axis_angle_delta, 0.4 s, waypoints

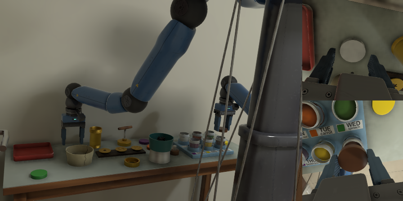R 438 -139 118, 3 1 -100, 23 -97 0, 55. L 435 567 45, 0 0 -100, 23 -97 0, 66. Base. Camera -794 512 488, 96 -22 -19, -21 -97 8

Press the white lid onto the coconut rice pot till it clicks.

right position: 0.0 0.0 -3.7; rotation: -0.24 0.97 0.02 0.4; gripper: 4.5
left position: 0.0 0.0 -2.9; gripper: 4.5
base: 0.0 0.0 0.0
